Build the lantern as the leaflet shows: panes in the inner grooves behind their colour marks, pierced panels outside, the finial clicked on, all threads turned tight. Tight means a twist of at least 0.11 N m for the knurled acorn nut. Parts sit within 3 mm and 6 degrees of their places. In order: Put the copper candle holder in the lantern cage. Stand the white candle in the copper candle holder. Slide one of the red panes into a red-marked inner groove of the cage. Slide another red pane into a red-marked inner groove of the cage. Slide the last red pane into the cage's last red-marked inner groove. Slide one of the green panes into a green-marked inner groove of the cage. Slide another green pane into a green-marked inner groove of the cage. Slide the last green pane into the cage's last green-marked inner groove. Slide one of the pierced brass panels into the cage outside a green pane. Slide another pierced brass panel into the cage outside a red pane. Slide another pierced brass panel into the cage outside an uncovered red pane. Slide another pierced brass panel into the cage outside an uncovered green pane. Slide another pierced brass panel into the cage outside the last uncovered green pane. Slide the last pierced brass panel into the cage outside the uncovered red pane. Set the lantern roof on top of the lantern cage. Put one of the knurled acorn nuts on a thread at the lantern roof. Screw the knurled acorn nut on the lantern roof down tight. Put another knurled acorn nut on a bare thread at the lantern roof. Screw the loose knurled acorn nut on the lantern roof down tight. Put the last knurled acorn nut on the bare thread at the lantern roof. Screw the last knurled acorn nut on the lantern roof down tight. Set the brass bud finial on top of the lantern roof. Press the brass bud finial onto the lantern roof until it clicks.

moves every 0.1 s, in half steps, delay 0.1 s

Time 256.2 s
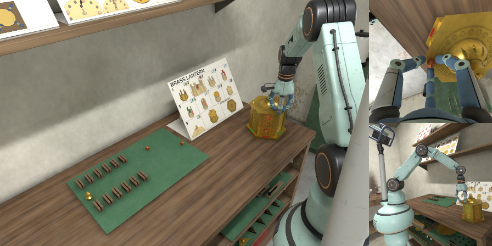C535 R595655493500600500511500599023t500480646i517510646m483510647e586543421

R500500500500386500500
R500500500500386500500
R500500500500386500500
R500500500499384498500
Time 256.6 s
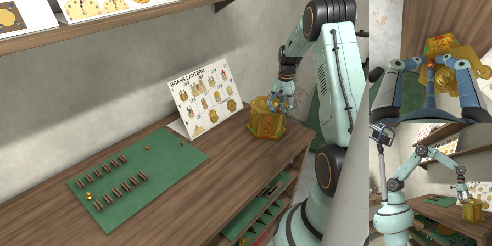C535 R595655493500600501440499580023t500480646i517510646m483510647e586543421

R500500500499384498500
R500500500498384501500
R500500500498386501500
R500500500500386500500
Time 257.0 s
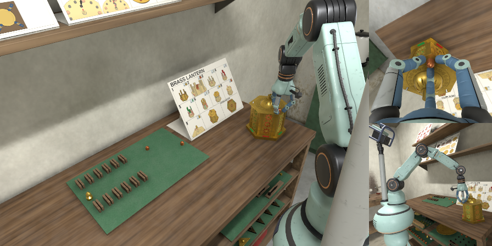C535 R595655493499600500400499494023t500480646i517510646m483510646e586543421

R500500500500386500500t500504500i496498500m504498500
R500500500500386500500
R500500500500394500500t500504500i496498500m504498500
R500500500500434500500t500504500i496497500m504497500
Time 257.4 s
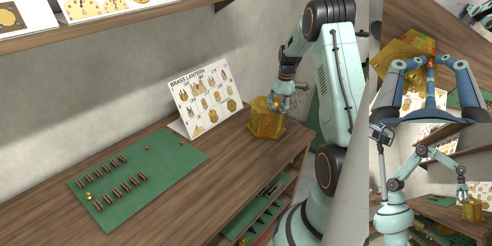C535 R595655493500600500439500421017t500484646i514508647m486508647e586543421

R499500498500476500500t500502500i496497500m501500500
Rt500502499i497498498m504498498
R500502500t500509495i489494493m513494493
Rt500513493i485492490m517491490
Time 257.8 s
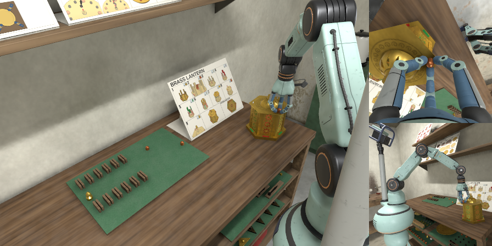C535 R595654493500600500456500410014t500484647i513507647m486507647e586543421

Ri486492492m516492491
R500500500500508500500m515492491
R500500500500548500500
R500498500500592500500
